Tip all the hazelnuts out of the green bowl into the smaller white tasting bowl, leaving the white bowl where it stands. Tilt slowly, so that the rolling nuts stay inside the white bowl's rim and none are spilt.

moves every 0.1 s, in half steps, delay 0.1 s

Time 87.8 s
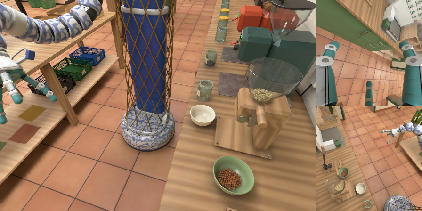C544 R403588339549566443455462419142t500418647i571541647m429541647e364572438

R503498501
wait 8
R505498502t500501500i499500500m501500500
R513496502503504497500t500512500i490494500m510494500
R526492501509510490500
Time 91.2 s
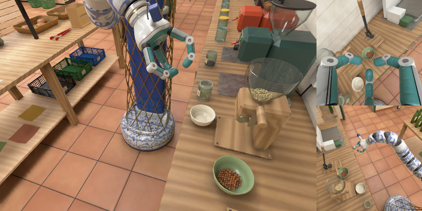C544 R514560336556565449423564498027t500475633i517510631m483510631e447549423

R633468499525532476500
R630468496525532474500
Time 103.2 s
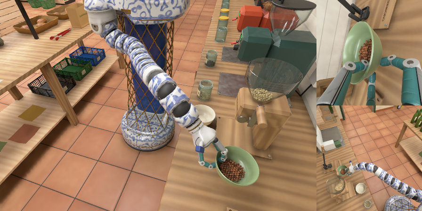C544 R555647325562558447456582538028t500508633i521521634m480520634e487616424

R492492507
R484488514497500499500
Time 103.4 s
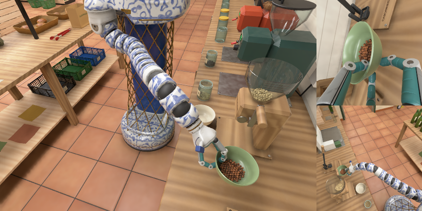C544 R555647325562558447456582538028t500508633i521521634m480520634e487616424

R471478527497500497500
R459472540497498497500
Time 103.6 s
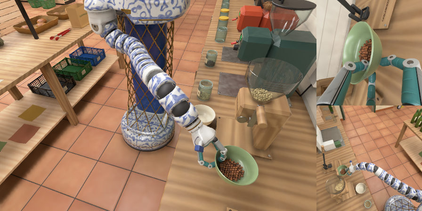C544 R554646326562557446457582537028t500508633i521521634m479520634e486617425

R449466552493494498500
R440464559489490504500
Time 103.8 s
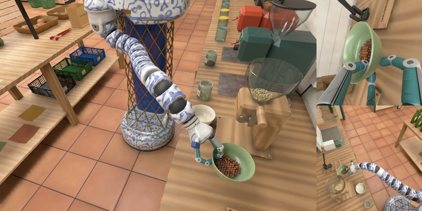C544 R551644328563556446457583537028t500508633i521521634m479521635e484620427

R442464563484482508500
R446468562479476514500
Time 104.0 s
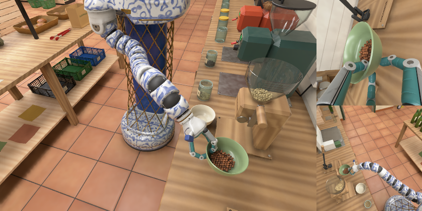C544 R546641333563555446456583534029t500508633i521521634m479521635e479625430

R449474560477470519500
R449474560474468522500
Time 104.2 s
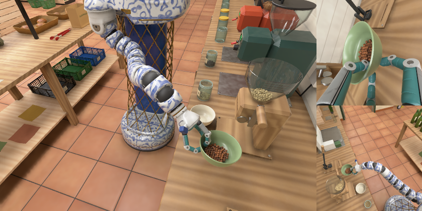C544 R541638338564555446451583527029t500508633i521521634m479521635e472628431

R452478562473468525500
R457482564473472525500
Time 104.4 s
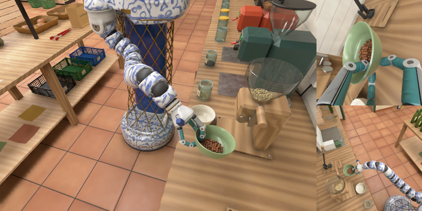C544 R537636343565555447444582516029t500508633i521521634m479521635e465631431

R468486566472476523500
R475496568472482523500e432528505
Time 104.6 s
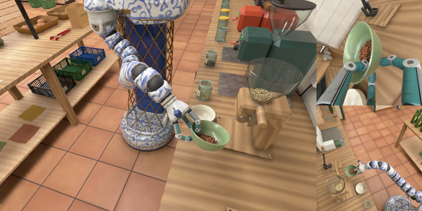C544 R534634348565555448438578504029t500508633i521521634m479521635e459632432

R485502571473488520500e441536502
R494510572473492520500e453546504
